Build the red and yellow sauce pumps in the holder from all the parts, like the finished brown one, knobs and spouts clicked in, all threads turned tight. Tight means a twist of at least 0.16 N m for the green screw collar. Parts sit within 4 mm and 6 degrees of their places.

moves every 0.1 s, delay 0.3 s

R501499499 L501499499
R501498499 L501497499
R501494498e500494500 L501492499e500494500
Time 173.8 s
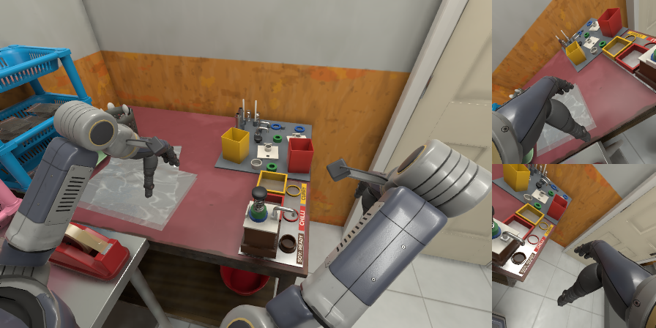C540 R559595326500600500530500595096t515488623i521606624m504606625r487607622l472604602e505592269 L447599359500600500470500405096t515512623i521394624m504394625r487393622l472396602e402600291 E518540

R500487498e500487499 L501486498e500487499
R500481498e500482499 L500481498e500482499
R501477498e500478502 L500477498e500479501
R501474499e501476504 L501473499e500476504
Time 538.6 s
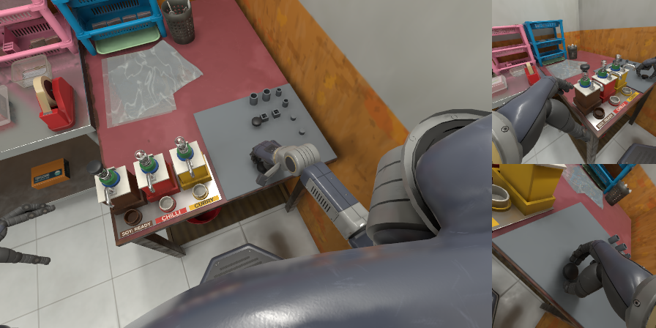C564 R514680337500600500440500580044t515516624i524575625m506576625r490540566l478539560e571621251 L384640274555579526508526404096t515512623i521394624m504394625r487393622l472396602e425622211 E478564

Rt499504500i500496500m500496500
Rt500499500i499500500m500496500
Rt500499500m500496500
Ri500501500m500496500
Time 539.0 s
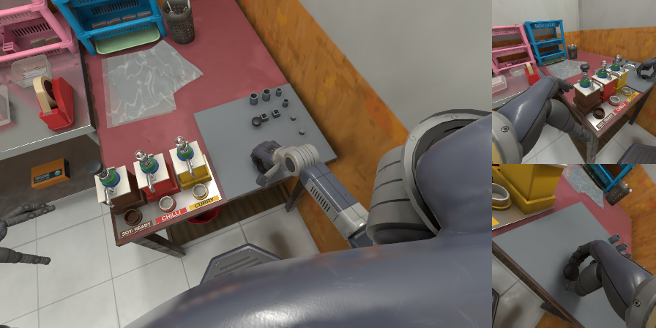C564 R514680337500600500439500580035t515520624i524570625m506571625r490540566l478539560e570621251 L384640274555579526508526404096t515512623i521394624m504394625r487393622l472396602e425622211 E478564

Rt500506500i500497500m500499500
Rt501514498i500494499m500497499r500500497l500500498
Rt500513498l501500497
Rm500496498
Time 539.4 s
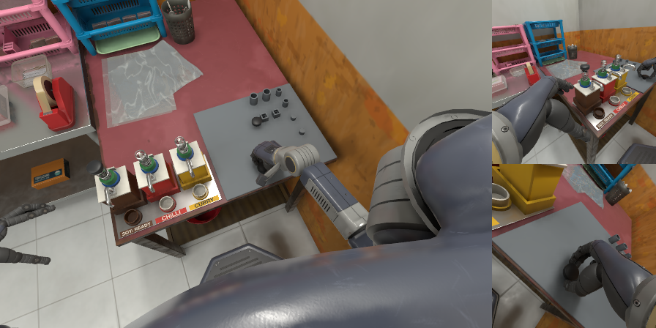C564 R514680337500600500439500580034t515519624i523570625m506567625r490540566l478539560e570621251 L384640274555579526508526404096t515512623i521394624m504394625r487393622l472396602e425622211 E478564

R501498499t501513497i499493498m500494497r500500497l501501497
R500492499t501515496i499492498m500493497
R498484499r500500497l500500498
R492474498r500500497l500500498
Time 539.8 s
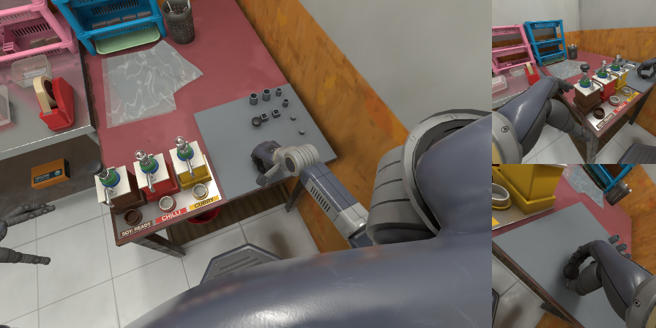C564 R514680337500600500439500580031t515522624i524569625m506568625r490540563l479539557e570621251 L384640274555579526508526404096t515512623i521394624m504394625r487393622l472396602e425622211 E478564

R484467497t502515497l500500498
R473464496r500501497l500501498
R464463495
R461463494l500501498
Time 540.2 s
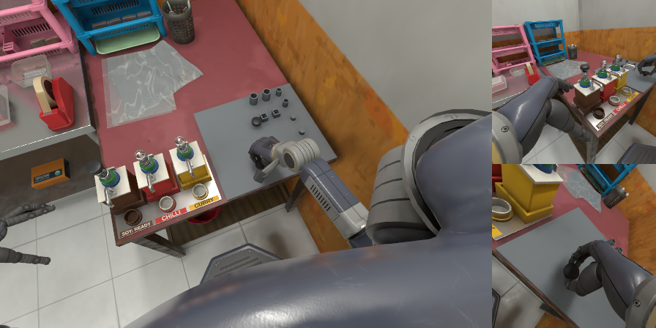C564 R511671337500600500439500580030t515522624i524568625m506568625r491540560l479540554e570621251 L384640274555579526508526404096t515512623i521394624m504394625r487393622l472396602e425622211 E478564

R461463494t502517496i499491498m500492498r499501499
R462463495t502519495i499490497m500491497r499501499
R462463495t502522494i498489497l500501499
R462463494t502518496i499491498m500492497r500501499
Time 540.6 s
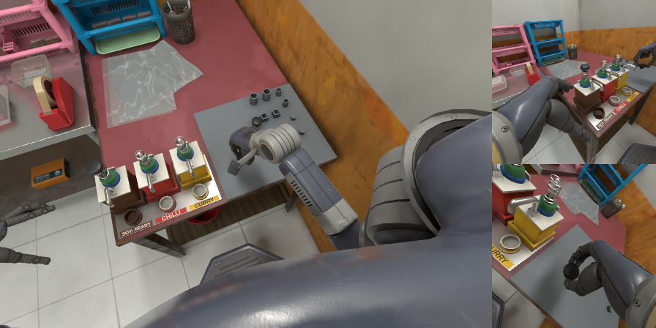C564 R495655335500600500440500580030t515522624i524568625m506568625r491541557l478541552e561624256 L384640274555579526508526404096t515512623i521394624m504394625r487393622l472396602e425622211 E478564

R462463494t501515497i499493498m500494498
R461465494r500501499e448495513
R459469494
R455477493500499500500t502515497
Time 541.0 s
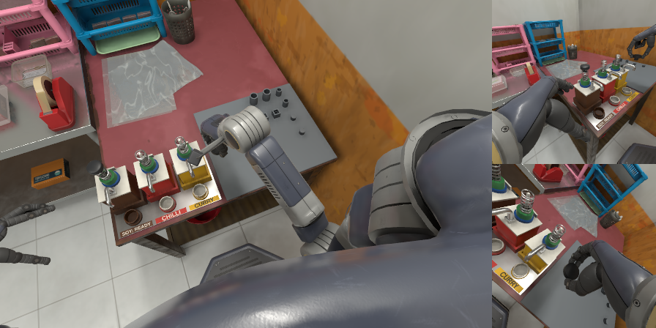C564 R477638332500600500440500580030t515522624i524568625m506568625r490542556l478542551e543627263 L384640273555579526508526404096t515512623i521394624m504394625r487393622l472396602e425622211 E478564

R451486493
R449492493500500500500
R450495493
R454497494t502516496m499493497
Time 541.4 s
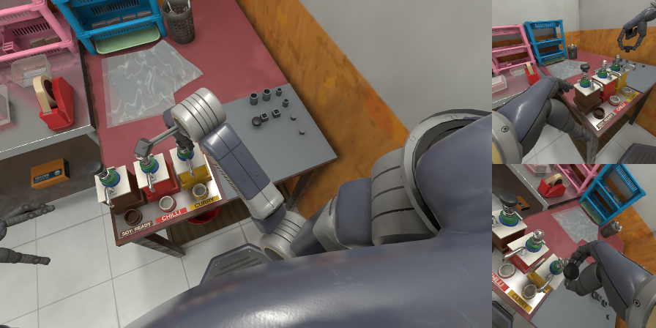C564 R455626329500600500439500579030t515522624i524568625m506568625r490543556l478542551e518622269 L384640273555579526508526404096t515512623i521394624m504394625r487393622l472396602e425622211 E478564

R461499494t502518495i498491498m499492497
R473505496t502521495i498490498m500491497
R485511497t502522494i498489497
R494509498t501518496i499490498m500492498
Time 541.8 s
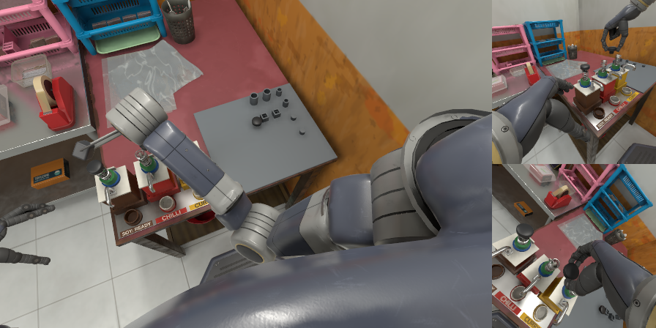C564 R436624327501600500439501580030t515522624i524568625m506567625r490543556l478542551e507616270 L384640273555579526508526404096t515512623i521394624m504394625r487393622l472396602e426622211 E478564

R499503499t501515497i499492498m500493498
Rt501514497
hold
hold
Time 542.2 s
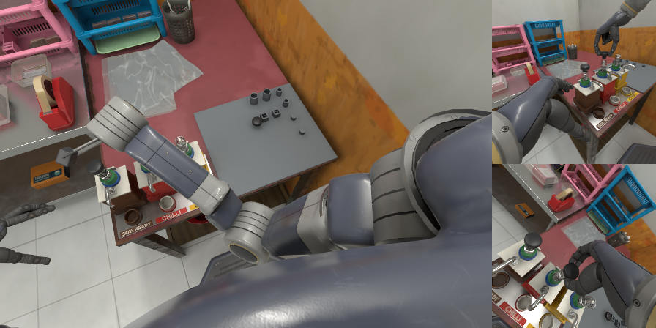C564 R429628326501600500439500580030t515523624i524569625m506568625r490543556l478542551e504614270 L384640273555579526508526404096t515512623i521394624m504394625r487393622l472396602e426622211 E478564

hold
hold
R502499500
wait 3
R503504499
R504507499
R503506499
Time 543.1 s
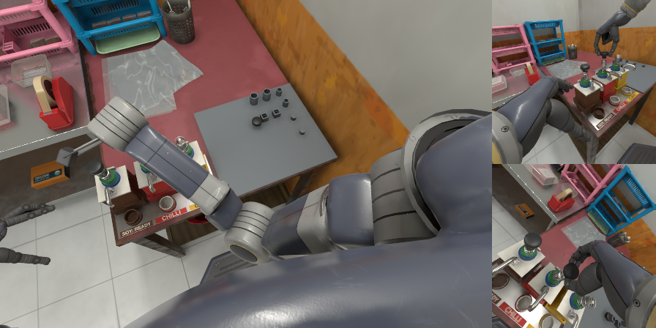C564 R429628326500600500439500579030t515522624i524568625m506568625r490543556l478542551e504615270 L384640273555579526508526404096t515512623i521394624m504394625r487393622l472396602e426622211 E478564

R501505499
R501504499
R501503499
R501502499
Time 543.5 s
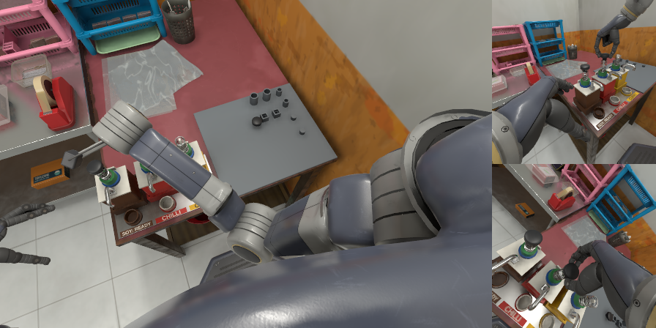C564 R430631326500600500439500579030t515522624i524568625m506568625r490543556l478542551e506616270 L384640273555579526508526404096t515512623i521394624m504394625r487393622l472396602e426622211 E478564

R502502499
hold
hold
R501500500
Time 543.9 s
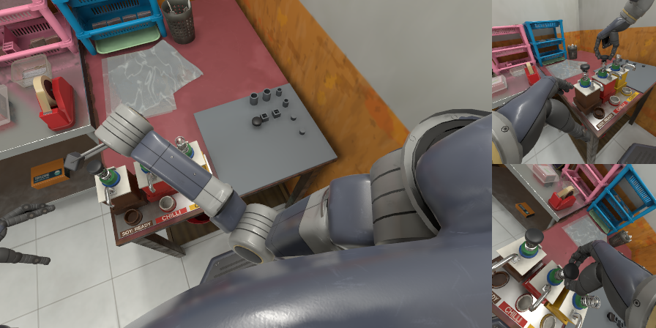C564 R430632326500600500439500580030t515522624i524568625m506568625r490543556l478542551e506616270 L384640273555579526508526404096t515512623i521394624m504394625r487393622l472396602e426622211 E478564

hold
R501499499501500500500
R501500499
R501502499
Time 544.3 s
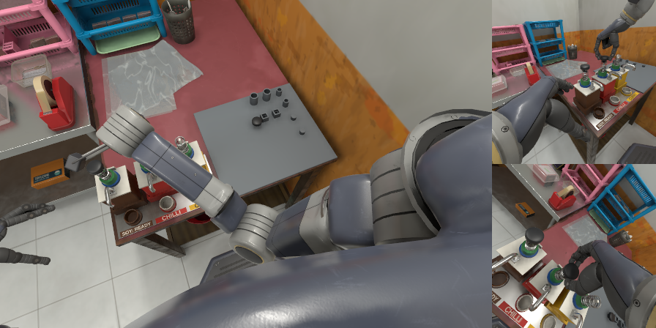C564 R430633326500600500439500579030t515522624i524568625m506568625r490543556l478542551e507616270 L384640273555579526508526404096t515512623i521394624m504394625r487393622l472396602e426622211 E478564

R501503499
R500503500
R500502500
hold
